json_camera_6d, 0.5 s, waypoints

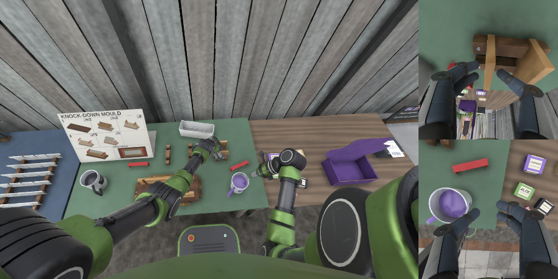R 252 166 867, 2 30 95, 95 -30 7, 28, tips 0 -23 146, 12 22 146, -12 22 146. L 71 79 1053, 42 44 79, -8 -85 51, 30, tips 0 24 145, 12 -24 146, -12 -24 146. Base. Camera 1824, 0 -51 -86
{"right": {"position": [0.252, 0.166, 0.867], "rotation": [-0.305, -0.905, 0.295, 0.952, -0.298, 0.070], "gripper": 0.028, "thumb": [0.000, -0.023, 0.146], "index": [0.012, 0.022, 0.146], "middle": [-0.012, 0.022, 0.146]}, "left": {"position": [0.071, 0.079, 1.053], "rotation": [-0.903, 0.277, 0.327, -0.076, -0.854, 0.514], "gripper": 0.030, "thumb": [0.000, 0.024, 0.145], "index": [0.012, -0.024, 0.146], "middle": [-0.012, -0.024, 0.146]}, "base": [0.000, 0.000, 0.000]}

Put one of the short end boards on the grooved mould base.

{"right": {"position": [0.252, 0.167, 0.867], "rotation": [-0.305, -0.905, 0.295, 0.952, -0.298, 0.070], "gripper": 0.029, "thumb": [0.000, -0.023, 0.146], "index": [0.012, 0.022, 0.146], "middle": [-0.012, 0.022, 0.146]}, "left": {"position": [0.071, 0.081, 1.057], "rotation": [-0.904, 0.276, 0.327, -0.076, -0.856, 0.512], "gripper": 0.017, "thumb": [0.000, 0.016, 0.145], "index": [0.012, -0.017, 0.146], "middle": [-0.012, -0.017, 0.146]}, "base": [0.000, 0.000, 0.000]}
